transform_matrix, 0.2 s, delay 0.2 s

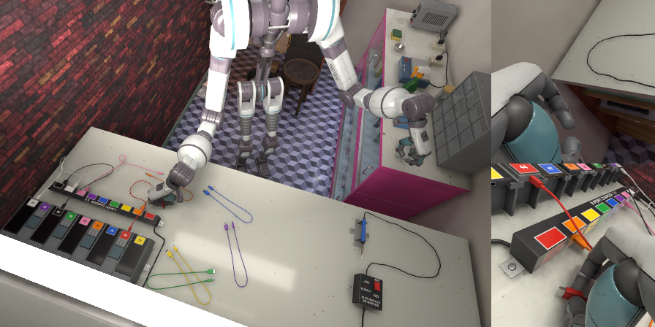R 541 -618 -3, 10 -2 -99, -18 -98 0, 0, tips 24 46 132, 27 69 134, 9 54 86. L 621 482 203, 0 1 -100, -94 -35 -1, 2, tips 24 -42 133, 27 -75 135, 9 -54 93. Base. Camera 1010 -382 1102, -48 15 -86, 22 97 5
right matrix: 0.979 -0.177 0.104 0.541 -0.176 -0.984 -0.023 -0.618 0.107 0.004 -0.994 -0.003; gripper: 0.000; thumb: 0.024 0.046 0.132; index: 0.027 0.069 0.134; middle: 0.009 0.054 0.086
left matrix: 0.345 -0.939 0.002 0.621 -0.939 -0.345 0.012 0.482 -0.011 -0.006 -1.000 0.203; gripper: 0.002; thumb: 0.024 -0.042 0.133; index: 0.027 -0.075 0.135; middle: 0.009 -0.054 0.093
base: 0.000 0.000 0.000

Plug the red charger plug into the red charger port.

right matrix: 0.979 -0.177 0.104 0.541 -0.176 -0.984 -0.020 -0.617 0.106 0.001 -0.994 0.024; thumb: 0.026 0.056 0.127; index: 0.029 0.060 0.130; middle: 0.009 0.054 0.081
left matrix: 0.345 -0.939 0.002 0.621 -0.939 -0.345 0.013 0.482 -0.011 -0.006 -1.000 0.202; gripper: 0.003; index: 0.026 -0.075 0.135
